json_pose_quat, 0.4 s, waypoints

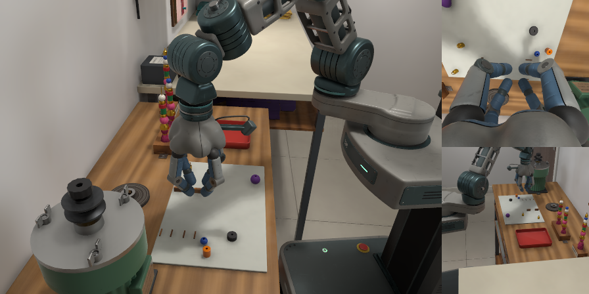R 562 154 114, 0 -1 -100, 79 61 -1, 25, tips 0 -22 158, 22 0 157, 0 22 158, -22 0 158. Base. Camera 571 719 555, -8 -84 -53, -100 9 1
{"arm": {"position": [0.562, 0.154, 0.114], "rotation": [0.000, 0.440, 0.898, -0.004], "gripper": 0.025, "thumb": [0.000, -0.022, 0.158], "index": [0.022, 0.000, 0.157], "middle": [0.000, 0.022, 0.158], "ring": [-0.022, 0.000, 0.158]}, "base": [0.000, 0.000, 0.000]}

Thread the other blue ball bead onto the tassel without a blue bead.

{"arm": {"position": [0.551, 0.216, 0.079], "rotation": [0.000, 0.440, 0.898, -0.001], "index": [0.021, 0.000, 0.157], "ring": [-0.023, 0.000, 0.158]}, "base": [0.000, 0.000, -0.001]}
